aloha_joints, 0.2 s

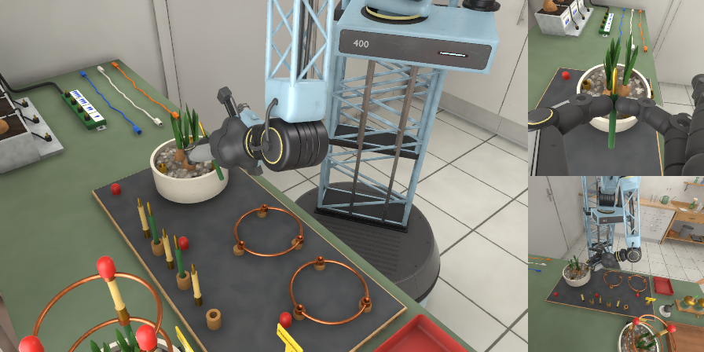R joints 18 50 12 111 -65 80 -109, 531 -298 178, -47 -76 -45, -86 51 4, 2, tips 0 -16 158, 30 104 173, 0 9 160, -30 101 174. Torso joints 561. Camera 1207 55 684, -74 -26 -62, -32 95 -1
[0.308, 0.865, 0.204, 1.929, -1.133, 1.393, -1.897, 0.01, 0.000, -0.016, 0.158, 0.030, 0.104, 0.173, 0.000, 0.009, 0.160, -0.030, 0.101, 0.174, 0.561]

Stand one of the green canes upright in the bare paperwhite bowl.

[0.235, 0.890, 0.147, 1.984, -1.214, 1.463, -1.826, 0.00, 0.000, -0.013, 0.156, 0.030, 0.104, 0.173, 0.000, 0.005, 0.158, -0.030, 0.101, 0.174, 0.561]
